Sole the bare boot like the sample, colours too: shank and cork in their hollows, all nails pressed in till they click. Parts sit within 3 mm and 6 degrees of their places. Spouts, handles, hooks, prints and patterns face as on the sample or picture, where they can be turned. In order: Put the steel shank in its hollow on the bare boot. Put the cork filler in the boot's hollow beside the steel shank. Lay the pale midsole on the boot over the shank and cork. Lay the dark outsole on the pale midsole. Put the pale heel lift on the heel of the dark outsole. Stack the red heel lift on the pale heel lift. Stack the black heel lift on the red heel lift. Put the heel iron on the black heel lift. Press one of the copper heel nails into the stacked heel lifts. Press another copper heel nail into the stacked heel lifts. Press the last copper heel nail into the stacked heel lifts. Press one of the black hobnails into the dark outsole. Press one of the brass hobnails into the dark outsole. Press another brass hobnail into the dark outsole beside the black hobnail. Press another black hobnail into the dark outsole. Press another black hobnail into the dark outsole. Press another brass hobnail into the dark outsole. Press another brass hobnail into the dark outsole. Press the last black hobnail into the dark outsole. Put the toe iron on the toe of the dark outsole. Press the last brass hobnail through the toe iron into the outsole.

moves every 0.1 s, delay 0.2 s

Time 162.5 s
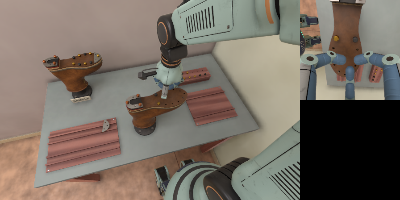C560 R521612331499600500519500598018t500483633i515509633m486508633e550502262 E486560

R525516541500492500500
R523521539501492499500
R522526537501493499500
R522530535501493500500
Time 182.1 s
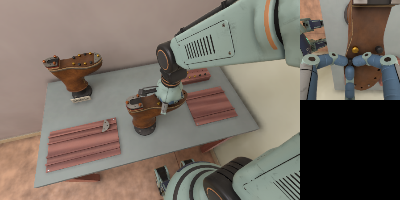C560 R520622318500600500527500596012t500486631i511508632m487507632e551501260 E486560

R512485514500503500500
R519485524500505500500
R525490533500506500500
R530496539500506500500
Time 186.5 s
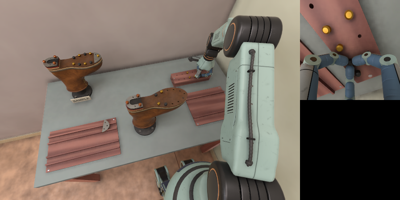C560 R584675398500600500572500570010t500488633i511507633m489506633e569558331 E486560

Rt500521480i473484468m527484467
Rt500523478i471484464m529484465
Ri471483464
Rt500523478m529484465
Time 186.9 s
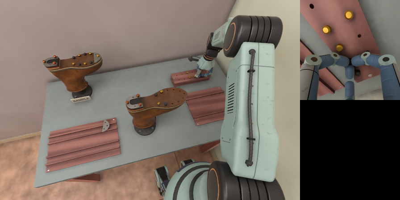C560 R584675398500600500572500570006t500489632i510506632m490505632e569558331 E486560

hold
Rt500523477
hold
R500501500
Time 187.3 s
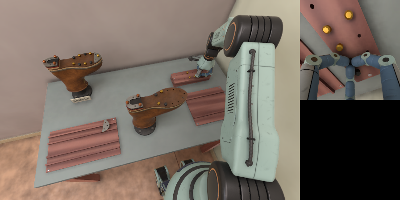C560 R584674398500600500572500570006t500490632i510507632m491506632e569558331 E486560

R500495500
R500487499500499500500
R496478495500498500500
R491472490500496500500
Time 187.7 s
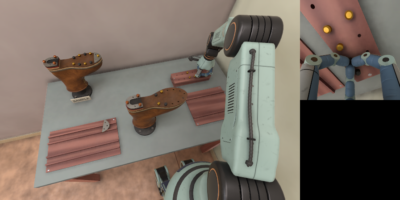C560 R584674398500600500572500570006t500489633i510506632m491506632e569557331 E486560

R483467484500495500500
R478465478499494500500
R474464474499493500500
R473464472499493500500t500524476
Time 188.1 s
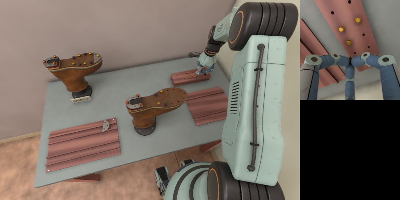C560 R580662394500600501568500573006t500489633i510506632m491505632e566546325 E486560

R473465472499493500500
R473466472499494500500
R472466471500494500500
R472467471500494500500
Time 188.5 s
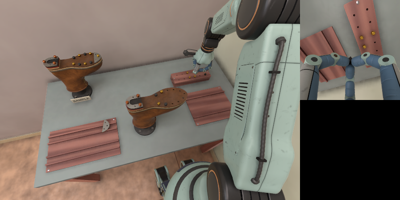C560 R569646382500600500560500580006t500490633i510506632m491505632e559530314 E486560

R471468471499493500500
R471469471499493501500
R471470470499493501500
R470471469499493500500t500524475i472482464m528483467
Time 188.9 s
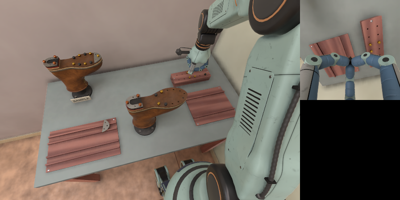C560 R556632369501600501552499585006t500490633i510506632m491505632e553517299 E486560

R469473468499493500500
R468477468499493500500
R467481467499493500500
R466486466499492501500
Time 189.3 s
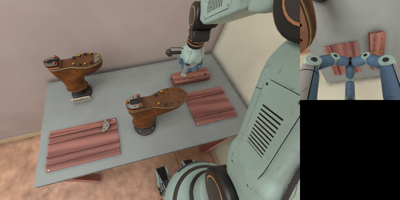C560 R543619356500600501543499590006t500489633i510506632m491505632e550508283 E486560

R469496468499492501500
R473505472499494500500
R480509480499495500500
R488509489
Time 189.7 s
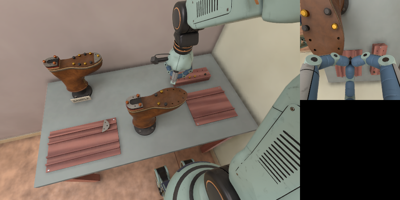C560 R529613341500600501532499595006t500489633i510506632m491505632e549504270 E486560

R494507495500499501500
hold
Rt500524474
hold
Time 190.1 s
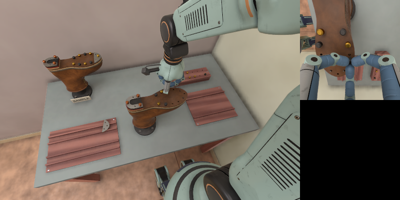C560 R523617335500600500527500596006t500489633i510506632m491505632e548503269 E486560

hold
R501501499
R501503499
R501504499
R501504500
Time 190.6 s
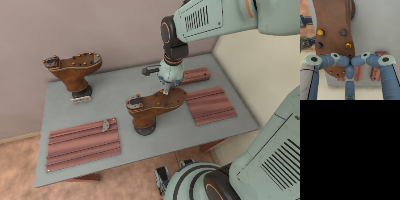C560 R523617335500600500527500596006t500489633i510506632m491505632e548503269 E486560

R500504500
R500505500
R500507500
R500508500
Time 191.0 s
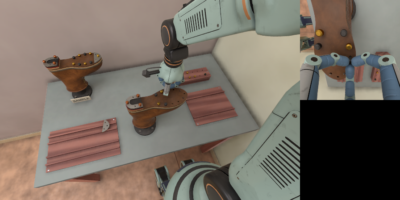C560 R523619335500600500527500596006t500489633i510506632m491505632e548503270 E486560

R500508500
R500507500t500524473i472481464m528484468
R500508500
R500510500
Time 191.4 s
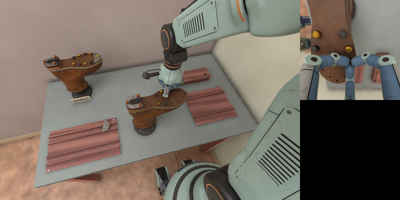C560 R523622335500600500527500596006t500490633i510506632m491505632e547504271 E486560

R500510500t500523476i471483464m529483464
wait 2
R500505500t500513490i482489485m518490485
R500500500t500500501i499500500m501500500
R500499500t500498500i501501500m499501500
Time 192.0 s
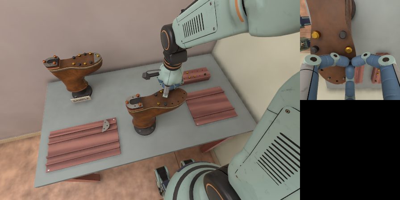C560 R523622335500600501527499596006t500489632i510506631m490506631e547504272 E486560

R500499499t500496500i503502500m497502500
hold
R500499500t500497500
Rm498501501
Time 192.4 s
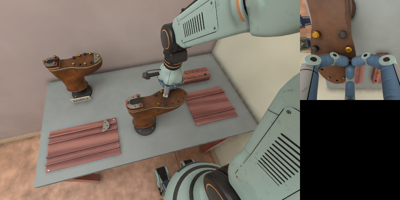C560 R523622335500600500527500596008t500488632i510507632m490506631e547504271 E486560

hold
R500499500t500498500i502501500m497501500
R502494502500499500500m498501500
R505488507500498500500
R513485517500496500500
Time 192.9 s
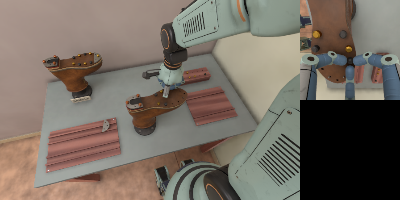C560 R523621335500600500527500596015t500484632i513508632m487508632e547504271 E486560

R520488527500493500500
R526498535500491500500
R529509539500491500500
R529519539500491500500
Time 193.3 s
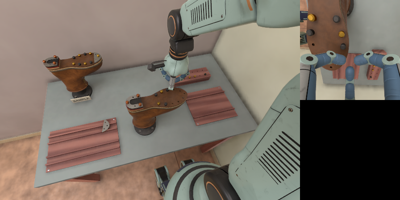C560 R528616342500600500521500598018t500483632i514509632m486508632e548504272 E486560

R528526538500491500500
R526530536501492499500
R525532534501492499500
R525535534501492500500
